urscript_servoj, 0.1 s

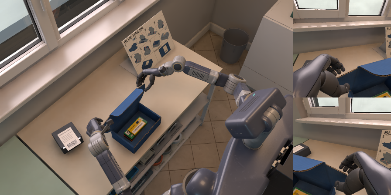R joints 45 61 -68 74 75 -50 25, 640 -148 183, 3 62 -79, 100 2 5, 34, tips 14 22 125, 21 71 125, 4 71 125, -12 72 121, -27 74 109. L joints 43 53 -56 78 64 -58 27, 633 151 190, 5 -62 -79, -100 -2 -5, 34, tips 15 -22 124, 21 -72 126, 4 -72 125, -13 -72 121, -28 -74 109. Torso joints 540. Base. Camera 34 567 1458, 35 -44 -83, -77 -63 1
servoj([0.7874, 1.0592, -1.1877, 1.2973, 1.3114, -0.8757, 0.4450]) # right
rq_move(166) # right
set_thumb([0.014, 0.022, 0.125]) # right
set_index([0.021, 0.071, 0.125]) # right
set_middle([0.004, 0.071, 0.125]) # right
set_ring([-0.012, 0.072, 0.121]) # right
set_little([-0.027, 0.074, 0.109]) # right
servoj([0.7451, 0.9296, -0.9810, 1.3650, 1.1156, -1.0141, 0.4691]) # left
rq_move(164) # left
set_thumb([0.015, -0.022, 0.124]) # left
set_index([0.021, -0.072, 0.126]) # left
set_middle([0.004, -0.072, 0.125]) # left
set_ring([-0.013, -0.072, 0.121]) # left
set_little([-0.028, -0.074, 0.109]) # left
set_torso([0.540])
set_base([0.000, 0.000, 0.0000])

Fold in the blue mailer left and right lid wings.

rq_move(165) # right
set_thumb([0.015, 0.023, 0.125]) # right
set_ring([-0.012, 0.071, 0.121]) # right
set_little([-0.027, 0.073, 0.109]) # right
servoj([0.7368, 0.9180, -0.9857, 1.3586, 1.1037, -1.0034, 0.4721]) # left
rq_move(162) # left
set_middle([0.004, -0.071, 0.125]) # left
set_ring([-0.013, -0.071, 0.121]) # left
set_base([0.000, 0.000, 0.0002])
